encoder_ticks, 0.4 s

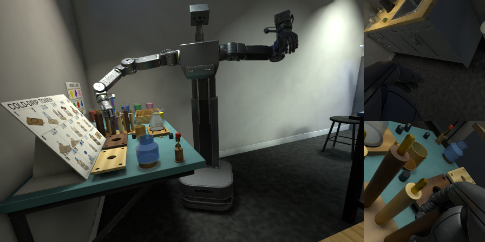R joints 78 70 -113 59 150 -53 -94, 483 -493 840, 0 0 -100, 59 81 0, 18, tips 13 23 104, 20 54 105, 5 54 105, -8 34 54, -18 33 49. L joints -65 70 93 125 89 -81 16, 354 444 1129, 0 0 -100, -100 0 0, 81, tips 13 10 103, 18 -89 104, 3 -90 105, -11 -90 102, -24 -88 86. Torso joints 741. Base. Camera 1310 140 1032, -94 -23 -24, -22 97 -7
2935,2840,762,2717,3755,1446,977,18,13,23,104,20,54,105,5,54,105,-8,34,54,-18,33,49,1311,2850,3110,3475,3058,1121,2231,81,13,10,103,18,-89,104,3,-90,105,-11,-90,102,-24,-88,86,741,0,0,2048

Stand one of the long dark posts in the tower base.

3031,2882,762,2803,3658,1428,1089,4,14,34,102,19,48,104,5,48,103,-8,34,51,-17,33,45,1311,2849,3110,3475,3059,1121,2231,81,13,10,103,18,-89,104,3,-90,105,-11,-90,102,-24,-88,86,741,0,0,2048
